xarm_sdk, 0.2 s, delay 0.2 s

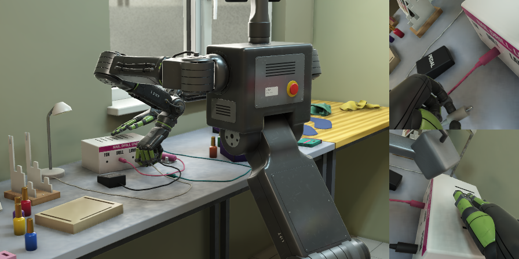R 550 74 77, -13 26 -96, 36 91 20, 30, tips 55 104 75, 27 145 96, 4 153 102, -18 144 98, -40 123 85. L 394 144 29, -1 -8 -100, -2 -100 8, 2, tips 17 -34 106, 18 -58 108, 6 -45 63, -11 -42 56, -22 -42 51. Base. Camera -1300 1276 573, 77 -60 -20, -62 -79 0
right.set_servo_cartesian([550.1, 74.2, 77.4, 168.2, -12.3, 161.3])
right.set_gripper_position(270)
right.move_thumb(55.0, 103.6, 74.8)
right.move_index(26.7, 144.8, 95.6)
right.move_middle(4.3, 153.4, 102.0)
right.move_ring(-17.7, 144.4, 97.9)
right.move_little(-39.6, 122.6, 85.1)
left.set_servo_cartesian([393.9, 144.3, 29.3, 175.7, 0.3, -1.3])
left.set_gripper_position(21)
left.move_thumb(17.1, -34.0, 106.2)
left.move_index(18.3, -57.9, 108.2)
left.move_middle(6.0, -44.7, 62.6)
left.move_ring(-10.5, -42.5, 55.9)
left.move_little(-22.0, -41.6, 51.2)
base.move(0.0, 0.0, 0.0)

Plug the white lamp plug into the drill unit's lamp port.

right.set_servo_cartesian([544.0, 74.2, 61.0, 168.2, -12.2, 161.2])
right.set_gripper_position(268)
right.move_thumb(55.1, 103.6, 74.8)
right.move_index(26.8, 145.5, 94.5)
right.move_middle(3.9, 153.3, 102.1)
right.move_ring(-17.7, 144.4, 97.8)
right.move_little(-39.5, 122.9, 85.1)
left.set_servo_cartesian([393.8, 144.4, 29.5, 175.7, 0.4, -1.2])
left.set_gripper_position(3)
left.move_thumb(17.8, -41.9, 102.7)
left.move_index(19.4, -50.0, 104.3)
left.move_middle(6.0, -44.8, 62.6)
left.move_ring(-10.7, -42.8, 55.6)
left.move_little(-21.4, -41.2, 51.5)
